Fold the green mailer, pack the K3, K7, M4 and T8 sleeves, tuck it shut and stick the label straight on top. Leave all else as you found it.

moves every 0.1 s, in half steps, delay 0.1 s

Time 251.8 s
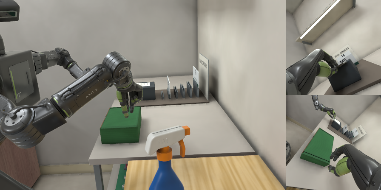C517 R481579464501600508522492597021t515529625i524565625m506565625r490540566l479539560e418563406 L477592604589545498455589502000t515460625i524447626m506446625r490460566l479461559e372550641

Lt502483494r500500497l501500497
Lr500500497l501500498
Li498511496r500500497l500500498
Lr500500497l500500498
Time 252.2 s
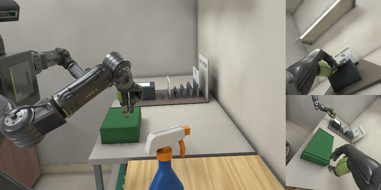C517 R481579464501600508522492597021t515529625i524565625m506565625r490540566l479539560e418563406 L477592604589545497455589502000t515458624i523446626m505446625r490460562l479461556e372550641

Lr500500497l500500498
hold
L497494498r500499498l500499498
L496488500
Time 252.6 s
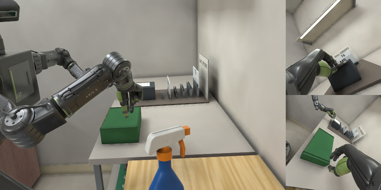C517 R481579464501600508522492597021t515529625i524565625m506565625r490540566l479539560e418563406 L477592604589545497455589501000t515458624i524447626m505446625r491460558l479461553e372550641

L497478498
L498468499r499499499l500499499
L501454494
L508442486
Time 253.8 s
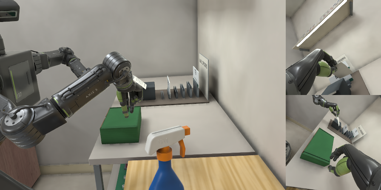C517 R481579464501600508522492597021t515529625i524565625m506565625r490540566l479539560e418563406 L477575578589545497455589501000t515458624i524448626m506446625r490457556l478458550e382549639

L480502398
L482502399e601520438
L479504400499500497500e598526430
L476506401500500496500e593532420
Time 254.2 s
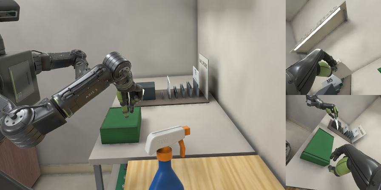C517 R481579464501600508522492597021t515529625i524565625m506565625r490540566l479539560e418563406 L474575556590543496457590502000t515458624i524448626m506446625r490457556l478458550e403553629

L474508402501500494500e586536411
L475508403500500493500
L474510402500500493500e555566405
L472508401500500493500e532588408
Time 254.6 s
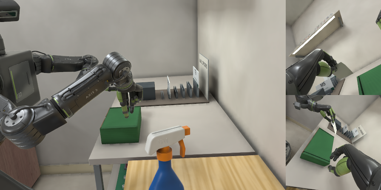C517 R481579464501600508522492597021t515529625i524565625m506565625r490540566l479539560e418563406 L470577534592539496461592502000t515458624i524448626m506446625r490457556l478458550e422561611

L473508403500500493500e513598410
L473510406500500493500e497598410
L475516416498502492500e484590419
L477520429499502490500e475580432
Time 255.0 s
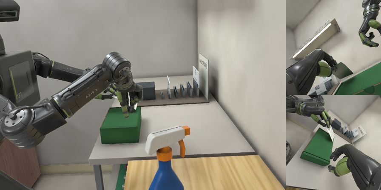C517 R481579464501600508522492597021t515529625i524565625m506565625r490540566l479539560e418563406 L464580513594535496465594502000t515458624i524448626m506446625r490457556l478458550e426581590

L479526444500500488500e470566448
L484528460498500487500e471550462
L489518480e481528482
Le493510496
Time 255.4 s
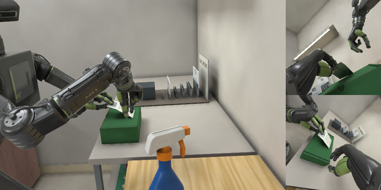C517 R481579464501600508522492597021t515529625i524565625m506565625r490540566l479539560e418563406 L460585500596527496473596501000t515458624i524448626m506446625r490457556l478458550e420596578

hold
hold
hold
hold
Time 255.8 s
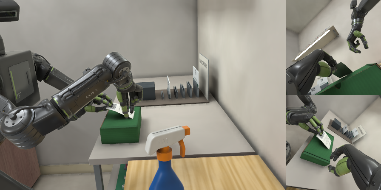C517 R481579464501600508522492597021t515529625i524565625m506565625r490540566l479539560e418563406 L460586499596526496474596501000t515458624i524448626m506446625r490457556l478458550e419597577

L498500503
L499500506
hold
hold
hold
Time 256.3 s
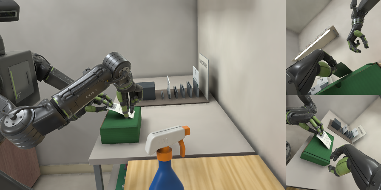C517 R481579464501600508522492597021t515529625i524565625m506565625r490540566l479539560e418563406 L460586499596526496474596501000t515458624i524448626m506446625r490457556l478458550e419597578

R500506539496498500500 L500504500
R503514575490494501500 L501510498
R503516594487492502500 L502514501
R504516593489494503500 L502514501
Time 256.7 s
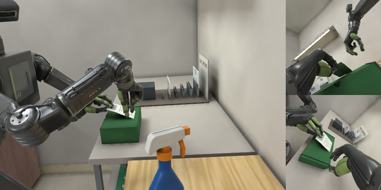C517 R482581471501600505520495598021t515529625i524565625m506565625r490540566l479539560e421563410 L460587499596526496474596501000t515458624i524448626m506446625r490457556l478458550e419597578

R503516590490494501500 L500512500501498498500
R503518587488494500500 L499510497
R503522575490496501500 L500506500
R501528558493496500500
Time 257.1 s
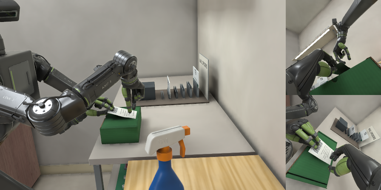C517 R483585490499600496515504599021t515529625i524565625m506565625r490540566l479539560e429562424 L461590499597526497474597501000t515458624i524448626m506446625r490457556l478458550e418599577

R500530532
R498528511
R497522501 Lt501485494i497510495
R498516499 L498498499
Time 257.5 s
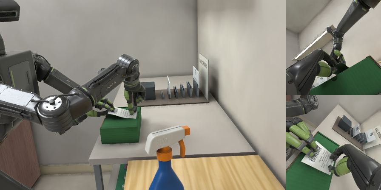C517 R483591498499600493513507599021t515529625i524565625m506565625r490540566l479539560e431564430 L461591499597526496474597501000t515458624i524448626m506446625r490457556l478458550e418599577

R498516499
R498518499
R499518497
Ri501504501m500503501
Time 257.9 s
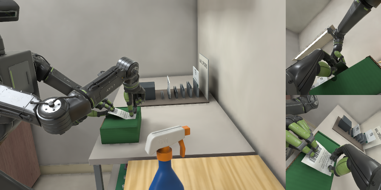C517 R483593499499600494513506599019t515529625i523562624m506563624r490540566l479539560e430566430 L461591499597526497474597501000t515457624i524447625m506447625r490457556l478458550e418599577

R499518495
Ri501505502m500504502
Ri501506502m500505502 Lt501489496i498508497m500505498
L497496501t500496499i499503499m500502499
Ri501507502 L497494501t500501500i500499500m500499500
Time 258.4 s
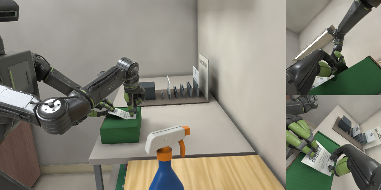C517 R483593499499600495513505599019t515529625i524562624m506563624r490540566l479539560e430566430 L461591499597526497474597501000t515457624i524447626m506446625r490457556l478458550e418599577

Rm500505502 Lt500503500i500497500m500497500
Ri501507503 L498494499t500505500i500495500m500495500
Ri501508503m501505503 L500492500t501512499i500489500m500491500r500502504l500502504
Rm501505503 L499492502t501512499i500491500r500501503l500501503
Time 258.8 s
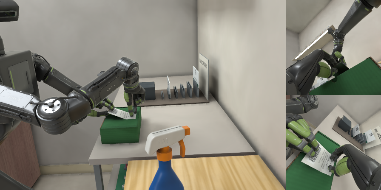C517 R483592499499600495513505599020t515529625i523562625m506564625r490540566l479539560e430566430 L461590499597526497474597501005t514463625i523443625m506442625r490457556l478458551e418599577

Ri501509502m501505502 Lt501510499r500502507l501502505
Lt501505499r500500504
Ri501509502 Lr500500504l500500502
Ri501509502 Lt501501500r500500502l500500502
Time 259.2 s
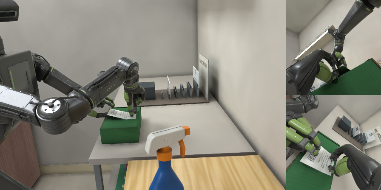C517 R483592499500600495513505599020t515529625i524563625m506565625r490540566l479539560e430566430 L461589499597526497474597501023t515474624i523435625m506436625r490459563l479461556e418598577

Ri501510502 Lt501500500r500500502
L493500500t501499501
L482500503t501498501r500501501l500500502
Ri500511502 L473500503r500501501e483518502
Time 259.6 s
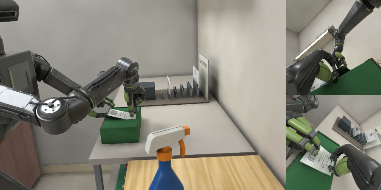C517 R483592499500600495513505599020t515529624i524563625m506565625r490540566l479539560e430566430 L461589499597526497474597501024t515475624i523435625m506436625r490459565l478461558e418598577

L466500503t500496500r500501501e477526500
Rm500504502 L461496503t501494499l501500501e475526499
L467498504t500497499e477522500
Ri502508501 L475500504e478518501
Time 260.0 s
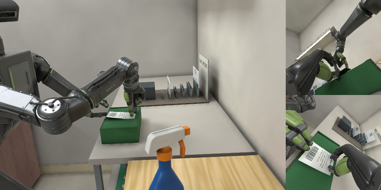C517 R483592499500600495513505599023t515529624i523566626m507566626r490540566l479539560e430566430 L454589499597526496474597501020t516471625i523435625m506436625r490460566l479461560e414603577

L475500504e477520500
Ri502507501 L479498504e481516501
Rm499502501
hold
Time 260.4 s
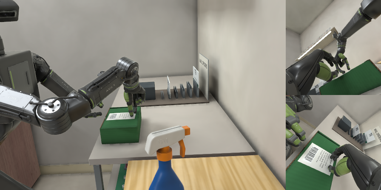C517 R483592499500600495513505599023t515529624i523566625m507566625r490540566l479539560e430566430 L449589500597526496474597501020t515471624i523435625m506436625r490460566l479461560e410607578

Ri502506502 L502500501
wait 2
Rm500501501
Ri502506501 L501500498
hold
Ri502505501m501501501
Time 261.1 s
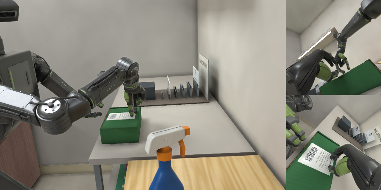C517 R483592499500600495513505599022t515529625i524566626m506566626r490540566l479539560e430566430 L449589500597526496474597501020t515471624i523435625m506436625r490460566l479461560e410607578

L500500500
Rm500501501
L499502502499500502500
Rm500500501 L498516503500500507500
L495534504500500512500
Ri501505501 L495542504502500513500
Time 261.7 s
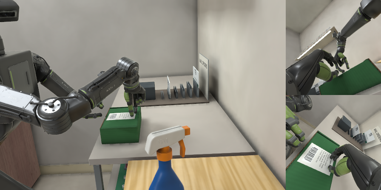C517 R483592499500600495513505599022t515529625i524565625m506565625r490540566l479539560e430566430 L449591500596528496472596501020t515471624i523435625m506436625r490460566l479461560e409607578

L495542504502500513500
L501536503500502512500e494502506
Ri501505502 L504530500
L509522501
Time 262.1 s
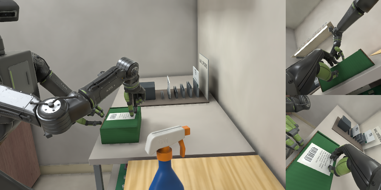C517 R483592499500600495513505599022t515529625i524565625m506565625r490540566l479539560e430566430 L448600501593537496463593502020t515471624i523435625m506436625r490460566l479461560e406609579

L509520501
Ri501505501 L507512500
Li500504499
hold
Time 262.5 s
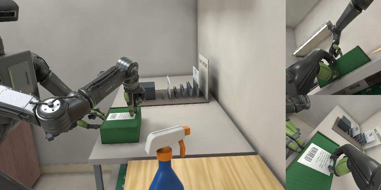C517 R483592499500600495514505599021t515529625i524565626m506565626r490540566l479539560e430566430 L449603501593536495464593501022t515471624i523432626m506436625r490460566l479461560e405609580

Li500506499
R496520495 Li500507499
R484516495 Li500508499
R471514495i501504501 Li500508499
R464514498 Li500509498
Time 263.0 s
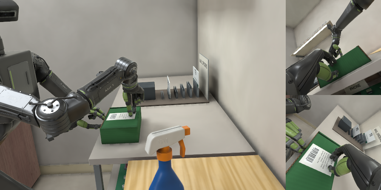C517 R481592499500600495514505599021t515529625i524565626m506564625r490540566l479539560e430566429 L449603501593536495464593501021t515471624i524433626m506436625r490460566l479461560e405609580

R464512498m501502500 Li500509498
R463512497 Li500510498
R463512497i501503501
R464512498 Li500510498
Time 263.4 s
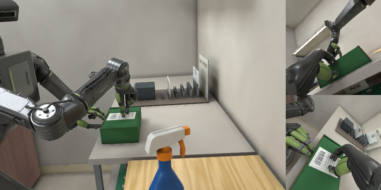C517 R474592499500600494514506599022t515529625i524566626m507565625r490540566l479539560e428568425 L449603501593536495464593501021t515471624i524433626m506436625r490460566l479461560e405609580

R464512498m499501501 Li499510497
R464512498i501503501 Li499511497
R464510498i501503501
R464508498 Li499511497m500499501
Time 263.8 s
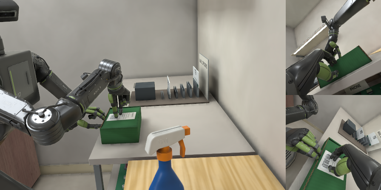C517 R467593499500600494514506599022t515529625i524566626m506565626r490540566l479539560e426570422 L450603501593536495464593501020t515471624i524434626m506437625r490460566l479461560e405609580

R466510499i501501500m500501500
R478510499 Li499512497
Ri501501500
Lm501498501
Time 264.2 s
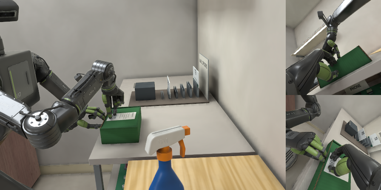C517 R461593499500600494514506599022t515529625i524565625m506565625r490540566l479539560e424572419 L450603501593536496464593501020t515471624i524434626m506437625r490460566l479461560e405609580

Rm501501501 Li499513496
R499504497t500494500i501508501m501507501 L504508498t500506501i499506497m501491501
R499484497t500482500i502522500m501521500 L498498499t500518500i501493498m500476500
R500462493t500478500i502528499m501529499 L492484502502500501500t500523500i501484499m500472500
R504450470505502499500i499519499m500520499 L487472506501500498500i500481500m500469498
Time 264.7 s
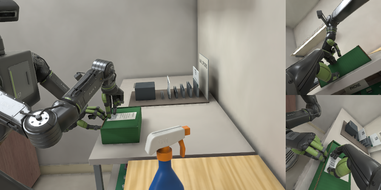C517 R461591498499600493513507599047t515517625i526580626m507579626r490540566l479539560e424571420 L449603501593537496463593502040t515482625i524431624m507423625r490460566l479461560e405610580

R506452439513506498500i498504500m499505500 L481468510502500497500i499485501m500489499
R508460414518510497500i498497500 L480468507500500496500m500502500
R511470400521512496500m500497500 L481470505500500496500m500508501
R513476397524512495500m500498500 L483470506e483510502
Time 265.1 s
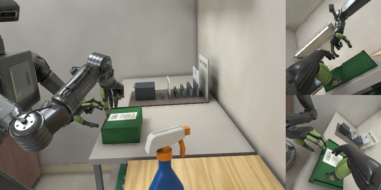C517 R464582485501600504519496598069t515505625i524589625m506590625r490540566l479539560e420569411 L446597502594535496465594502070t515495624i524412625m507408624r490460566l479461560e405609580

R513476397524512495500 L483472509500498496500e480512502
R513476397523512497500 L489482507
R513478406521512496500
R508486442
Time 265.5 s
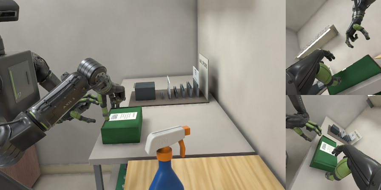C517 R467577463505598521527478594068t515505625i524588625m506588625r490540566l479539560e407570397 L443592503594533497467594502068t515495624i524412625m507411625r490460566l479461560e403611581

R501494482503502499500
hold
hold
hold
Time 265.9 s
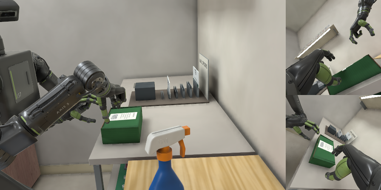C517 R468576458506597524529475592068t515505625i524588625m506588625r490540566l479539560e403571393 L444592503594533497467595502068t515495624i524412625m507411625r490460566l479461560e403611581

hold
L497498501
R497498505 L496498502
L496498502
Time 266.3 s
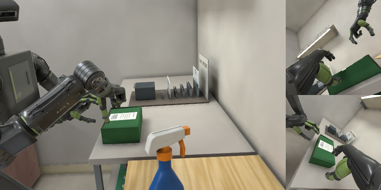C517 R468576458506597524529475593068t515505625i524588625m506588625r490540566l479539560e403571393 L443592503594533497467595502068t515495624i524412625m507411625r490460566l479461560e403611581

hold
R499498502
hold
hold
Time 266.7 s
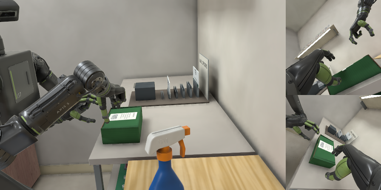C517 R468576458506597524529475593068t515505625i524588625m506588625r490540566l479539560e403571393 L443592503594533497467595502068t515495624i524412625m507411625r490460566l479461560e403611581

hold
hold
hold
hold
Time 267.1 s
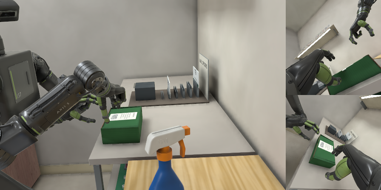C517 R468576458506597524529475593068t515505625i524588625m506588625r490540566l479539560e403571393 L443592503594533497467595502068t515495624i524412625m507411625r490460566l479461560e403611581

done
